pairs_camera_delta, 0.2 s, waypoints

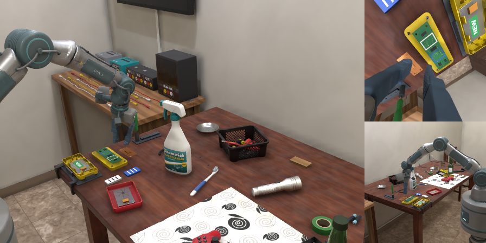R -258 70 1561, -16 83 54, -96 -26 13, 31. Base. Camera 780, -5 -91 -42

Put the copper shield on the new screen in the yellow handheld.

position x=+16 y=-11 z=+18 rotation rx=+2.3 ry=+20.9 rz=+7.0 | base forward=+0 left=+0 turn_left=+0.0
